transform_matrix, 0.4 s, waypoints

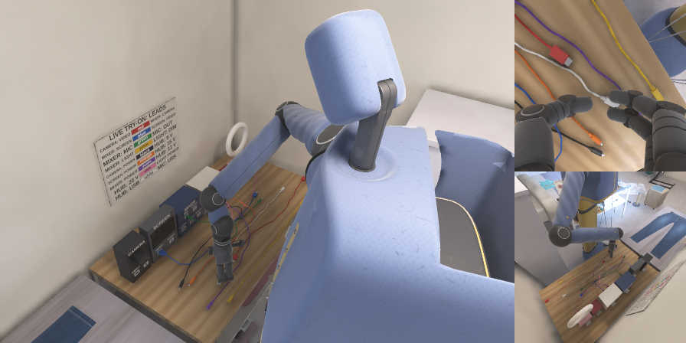R 430 -334 37, 3 -2 -100, -53 85 -4, 22, tips 0 -23 159, 15 22 160, -15 22 160. Base. Camera 96 514 1234, 19 -76 -61, -96 -28 4
matrix: -0.850 -0.526 0.034 0.430 -0.527 0.850 -0.023 -0.334 -0.017 -0.037 -0.999 0.037; gripper: 0.022; thumb: 0.000 -0.023 0.159; index: 0.015 0.022 0.160; middle: -0.015 0.022 0.160
base: 0.000 0.000 0.000

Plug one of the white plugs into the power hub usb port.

matrix: -0.539 -0.841 0.048 0.430 -0.842 0.539 -0.006 -0.328 -0.021 -0.043 -0.999 0.036; gripper: 0.023; thumb: 0.000 -0.024 0.159
